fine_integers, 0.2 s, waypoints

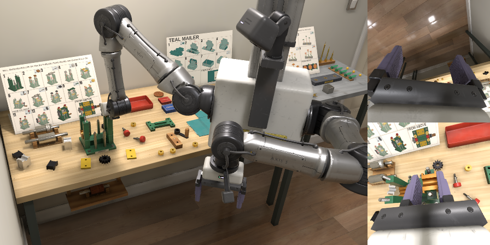R -170 -601 181, -67 -52 -53, -61 80 0, 31. L 440 -87 359, 0 0 -100, 0 -100 0, 94. Base. Camera 1180 -94 1043, -83 -11 -54, -17 98 7
-17036,-60061,18074,6880,-20433,3857,3097,44022,-8705,35901,-31415,-21,4,9400,0,0,0

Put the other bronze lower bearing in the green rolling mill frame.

-17036,-60061,17574,6875,-20435,3863,2008,44002,-8696,35926,-31416,-23,2,9400,0,9,-3
